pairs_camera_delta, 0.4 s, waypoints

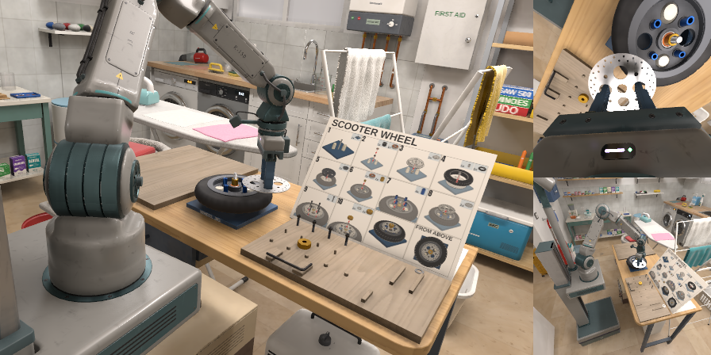R 0 8 999, -9 94 34, -15 -35 92, 45. Base. Camera 482, 10 -93 -35

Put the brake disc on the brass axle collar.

position x=-70 y=-42 z=+58 rotation rx=+0.4 ry=-0.2 rz=+0.6 grip=-10 | base forward=+0 left=+0 turn_left=+0.0
